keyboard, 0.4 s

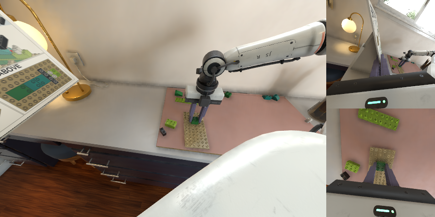R 148 398 326, -1 100 0, 99 1 -10, 30. L -408 55 -34, 29 22 93, 85 -50 -15, 3. Base. Camera 440, 0 71 70, 100 0 0

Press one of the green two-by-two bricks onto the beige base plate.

R> a1 f6 w1 x30 L> x3
